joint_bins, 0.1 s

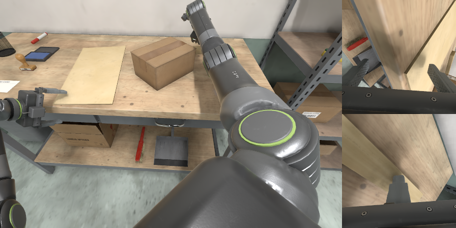R joints 61 53 34 3 -85 -39, 612 -734 947, 8 -56 -82, 10 -82 57, 0. L joints 55 1 62 48 -82 41, 711 -15 881, 27 -73 -63, 22 -59 78, 110. Torso joints 601. Camera 116 -55 1310, 50 -44 -75, -66 -75 0

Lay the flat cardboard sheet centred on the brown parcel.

128 128 128 128 128 128 1 128 128 127 128 128 128 255 128
